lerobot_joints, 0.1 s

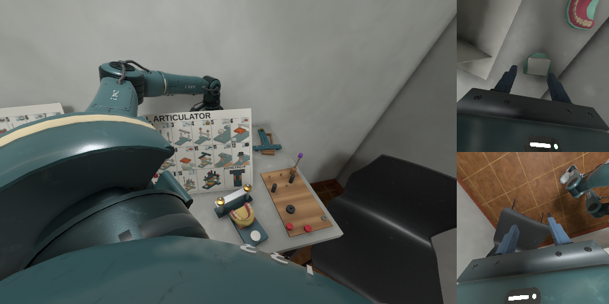R joints 71 80 -73 120 -94 89 -11, 362 -355 150, 0 1 -100, -78 63 0, 60. L joints 92 72 -112 69 -82 72 -18, 443 561 77, -1 0 -100, 24 97 0, 62. Torso joints 406. Base. Head 48 44. Camera 84 61 537, 48 53 -70, 74 -67 0
{"right_j1.pos": 70.6, "right_j2.pos": 80.4, "right_j3.pos": -73.5, "right_j4.pos": 120.4, "right_j5.pos": -93.7, "right_j6.pos": 89.3, "right_j7.pos": -11.4, "right_grip.pos": 55, "left_j1.pos": 92.1, "left_j2.pos": 72.4, "left_j3.pos": -112.1, "left_j4.pos": 69.2, "left_j5.pos": -82.0, "left_j6.pos": 71.9, "left_j7.pos": -18.4, "left_grip.pos": 56, "t1.pos": 405.5, "forward.pos": 0.0, "left.pos": 0.0, "turn_left.pos": 0.0, "pan.pos": 48.0, "tilt.pos": 44.1}

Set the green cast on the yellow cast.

{"right_j1.pos": 70.7, "right_j2.pos": 80.4, "right_j3.pos": -73.5, "right_j4.pos": 120.4, "right_j5.pos": -93.7, "right_j6.pos": 89.3, "right_j7.pos": -11.4, "right_grip.pos": 55, "left_j1.pos": 91.7, "left_j2.pos": 72.3, "left_j3.pos": -112.0, "left_j4.pos": 67.9, "left_j5.pos": -81.9, "left_j6.pos": 71.3, "left_j7.pos": -15.9, "left_grip.pos": 56, "t1.pos": 405.5, "forward.pos": 0.0, "left.pos": 0.0, "turn_left.pos": 0.0, "pan.pos": 47.9, "tilt.pos": 44.1}
